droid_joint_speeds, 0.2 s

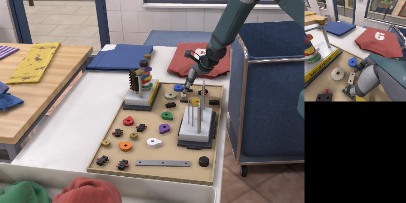R joints 79 50 102 -6 58, 208 -590 50, 53 -8 -84, -54 -80 -26, 31, tips 15 16 124, 15 80 125, 6 44 74. Torso joints 695. Base. Camera 932 546 805, -38 -77 -52, -88 48 -5

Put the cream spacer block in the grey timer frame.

[0.00, 0.12, 0.23, -1.07, -0.48, 0.69, 0.000, 0.000, 0.000, 0.000, 0.000, 0.000, 0.000, 0.000, 0.000, 0.001, 0.000, 0.000, 0.00]
